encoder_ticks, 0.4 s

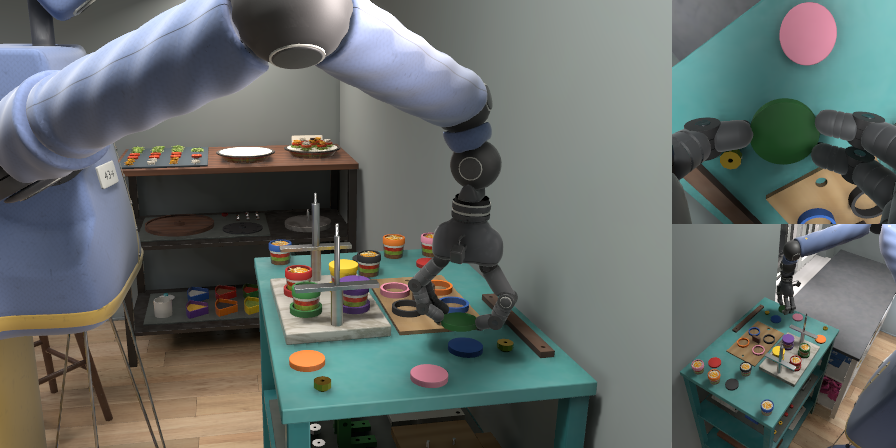R joints 119 41 -125 105 -69 19 3, 753 -278 71, -3 3 -100, -85 52 4, 49, tips 0 -37 162, 15 34 160, -15 34 161. Torso joints 616. Base. Camera 454 -1282 530, 9 96 -27, 100 -9 0
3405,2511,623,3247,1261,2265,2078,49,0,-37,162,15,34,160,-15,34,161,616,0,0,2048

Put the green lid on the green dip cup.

3438,2489,674,3329,1248,2290,2157,34,0,-24,157,15,23,156,-15,22,156,615,0,0,2048
